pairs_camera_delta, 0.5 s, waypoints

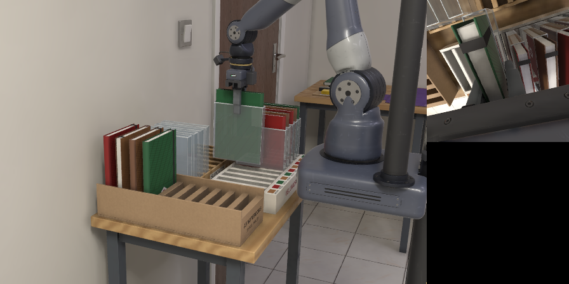R 76 -98 1553, -2 96 28, 41 -25 88, 23. Base. Camera 564, 2 -96 -28

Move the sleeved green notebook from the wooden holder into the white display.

position x=+57 y=+8 z=-24 rotation rx=-0.2 ry=+0.1 rz=-0.3 grip=-3 | base forward=+0 left=+0 turn_left=+0.0
